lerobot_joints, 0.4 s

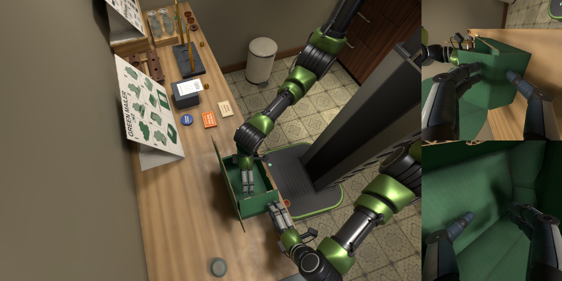R joints -32 10 73 -1 -83 -47, 473 98 822, 13 62 -77, 14 76 63, 60, tips 0 -39 145, 12 38 146, -12 37 146. L joints 28 0 80 26 -94 -116, 418 215 864, 6 -93 -36, -3 36 -93, 43, tips 0 35 146, 12 -26 147, -12 -25 146. Torso joints 735. Base. Camera 629 297 1619, -9 -47 -88, -97 25 -4
{"right_j1.pos": -31.9, "right_j2.pos": 10.5, "right_j3.pos": 73.0, "right_j4.pos": -0.8, "right_j5.pos": -83.5, "right_j6.pos": -47.3, "right_grip.pos": 47, "right_thumb_x.pos": 0.0, "right_thumb_y.pos": -39.3, "right_thumb_z.pos": 144.7, "right_index_x.pos": 11.5, "right_index_y.pos": 37.6, "right_index_z.pos": 146.4, "right_middle_x.pos": -11.5, "right_middle_y.pos": 37.4, "right_middle_z.pos": 146.3, "left_j1.pos": 28.3, "left_j2.pos": 0.4, "left_j3.pos": 80.4, "left_j4.pos": 25.8, "left_j5.pos": -93.6, "left_j6.pos": -115.6, "left_grip.pos": 34, "left_thumb_x.pos": 0.0, "left_thumb_y.pos": 34.6, "left_thumb_z.pos": 146.1, "left_index_x.pos": 11.5, "left_index_y.pos": -26.4, "left_index_z.pos": 146.6, "left_middle_x.pos": -11.5, "left_middle_y.pos": -24.7, "left_middle_z.pos": 146.3, "t1.pos": 735.4, "forward.pos": 0.0, "left.pos": 0.0, "turn_left.pos": 0.0}

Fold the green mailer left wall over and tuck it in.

{"right_j1.pos": -31.7, "right_j2.pos": 10.4, "right_j3.pos": 71.3, "right_j4.pos": -0.3, "right_j5.pos": -81.5, "right_j6.pos": -47.7, "right_grip.pos": 65, "right_thumb_x.pos": 0.0, "right_thumb_y.pos": -60.4, "right_thumb_z.pos": 145.7, "right_index_x.pos": 11.5, "right_index_y.pos": 37.8, "right_index_z.pos": 146.2, "right_middle_x.pos": -11.5, "right_middle_y.pos": 37.7, "right_middle_z.pos": 146.3, "left_j1.pos": 14.5, "left_j2.pos": -5.3, "left_j3.pos": 96.0, "left_j4.pos": 3.7, "left_j5.pos": -91.9, "left_j6.pos": -100.1, "left_grip.pos": 21, "left_thumb_x.pos": 0.0, "left_thumb_y.pos": 27.0, "left_thumb_z.pos": 145.2, "left_index_x.pos": 11.5, "left_index_y.pos": -26.9, "left_index_z.pos": 146.5, "left_middle_x.pos": -11.5, "left_middle_y.pos": -27.5, "left_middle_z.pos": 147.1, "t1.pos": 734.4, "forward.pos": 0.0, "left.pos": -0.1, "turn_left.pos": 0.0}
